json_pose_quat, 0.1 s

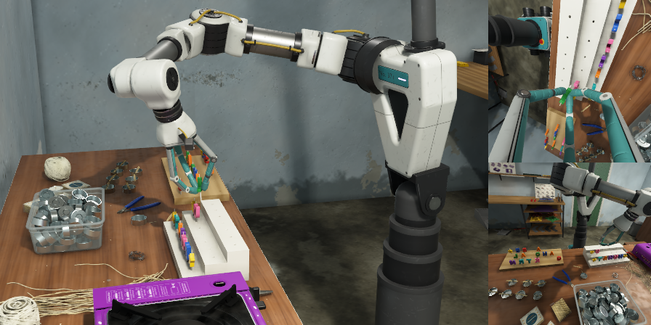R 519 -122 136, -33 -22 -92, 87 -45 -21, 4, tips 0 -15 198, 4 3 199, -5 2 198. Base. Camera 894 1190 647, -33 -89 -31, -94 35 0
{"arm": {"position": [0.519, -0.122, 0.136], "rotation": [0.003, 0.827, 0.524, -0.201], "gripper": 0.004, "thumb": [0.000, -0.015, 0.198], "index": [0.004, 0.003, 0.199], "middle": [-0.005, 0.002, 0.198]}, "base": [0.000, 0.000, 0.000]}

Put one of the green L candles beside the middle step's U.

{"arm": {"position": [0.528, -0.095, 0.107], "rotation": [0.033, 0.741, 0.641, -0.199], "thumb": [0.000, -0.006, 0.195], "index": [-0.009, -0.005, 0.193], "middle": [0.008, -0.004, 0.193]}}
